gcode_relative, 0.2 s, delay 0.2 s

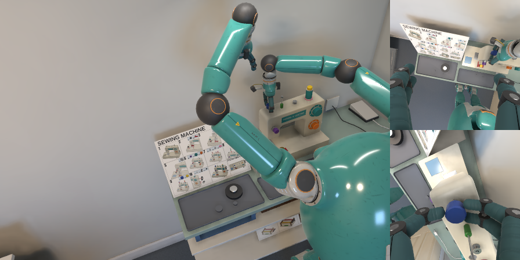R 529 37 296, -1 -1 -100, 94 -34 0, 27, tips 0 -24 130, 12 20 131, -12 20 131. L 425 230 599, 27 6 -96, 14 -99 -3, 126, tips 0 75 145, 12 -74 147, -12 -74 147. Base. Camera -406 562 1136, 75 -12 -65, -30 -94 -17

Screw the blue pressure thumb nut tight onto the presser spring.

T1 G91 G1 X0.0 Y0.1 Z-0.3 A0.2 B0.4 C24.5 S26.0
T1 M100 (index) 0.0 1.0 -0.8
